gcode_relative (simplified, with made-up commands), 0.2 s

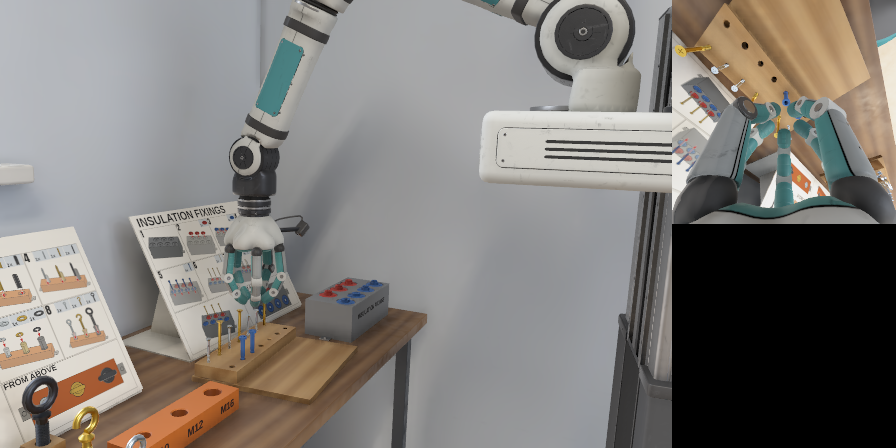R 577 -31 140, 0 0 -100, 4 100 0, 25, tips 0 -21 147, 20 -7 147, 12 17 147, -12 16 147, -20 -6 147. Base. Camera 99 858 432, 34 -93 -15, -94 -35 3

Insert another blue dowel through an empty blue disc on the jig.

G91 G1 X3.5 Y9.1 Z0.3 A0.0 B0.0 C0.0 S24.9
